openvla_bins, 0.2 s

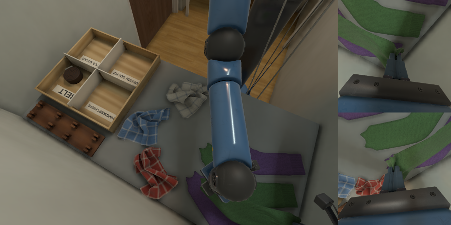R 136 216 536, 5 37 93, 55 77 -34, 4. L 372 333 479, 4 37 93, 100 4 -6, 4. Base. Camera 731, -4 -37 -93

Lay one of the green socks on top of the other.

131 126 139 128 128 128 4 131 126 138 128 128 128 16 128 128 128
